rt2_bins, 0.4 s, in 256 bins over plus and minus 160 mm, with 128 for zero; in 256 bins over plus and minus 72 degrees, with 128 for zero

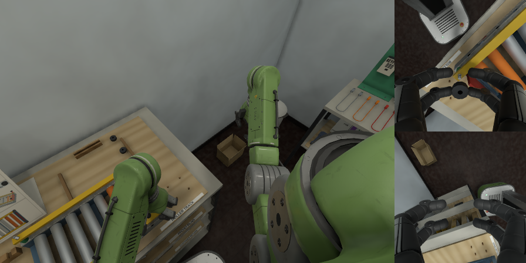R 446 -423 1029, 0 0 -100, -99 14 0, 42, tips 19 -29 131, 18 29 131, -18 29 130, -18 -29 130. L 313 1 1017, 0 1 -100, 53 85 1, 22, tips 19 19 131, 18 -19 131, -18 -20 131, -18 20 131. Base. Head -26 52. Camera 100 -34 1643, 55 -27 -79, -44 -90 0

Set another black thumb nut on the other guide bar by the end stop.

0 128 128 128 128 128 128 171 128 128 128 128 128 128 128 128 128 128 128 128 128 128 117 128 127 128 210 128 128 128 128 128 128 128 128 128 128 127 127 128 128 128 128 128
